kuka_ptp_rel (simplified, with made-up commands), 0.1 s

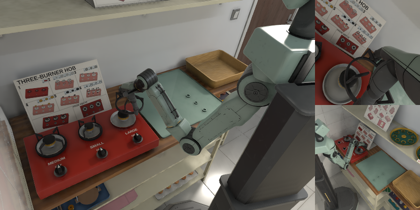R joints -45 16 121 -15 -101 17, 481 353 158, 3 1 -100, 93 35 3, 115, tips 20 -23 142, 28 135 144, 6 136 145, -16 130 143. Torso joints 678. Base. Camera -385 467 909, 72 -23 -65, -22 -97 9

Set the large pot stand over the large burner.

PTP_REL {A1 -1.63, A2 -0.11, A3 -0.55, A4 -0.62, A5 0.16, A6 1.24}
GRIP(114.8)
